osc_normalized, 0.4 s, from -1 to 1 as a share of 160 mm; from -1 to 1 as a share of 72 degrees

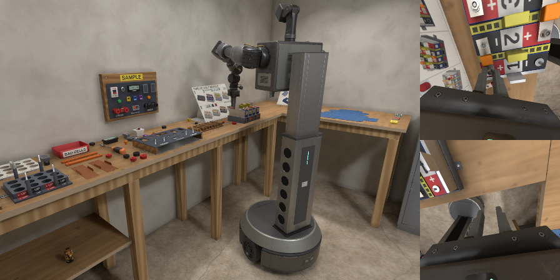R 501 -290 1033, 0 0 -100, 38 -92 0, 27. L 548 60 975, 0 0 -100, -100 2 0, 14. Base. Camera -1140 1154 1321, 84 -44 -30, -46 -89 0

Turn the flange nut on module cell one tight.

[0.000, 0.000, 0.000, 0.000, 0.000, 0.000, 0.51, 0.002, -0.005, 0.039, 0.000, 0.000, 0.701, 0.74, 0.000, 0.000, 0.000]
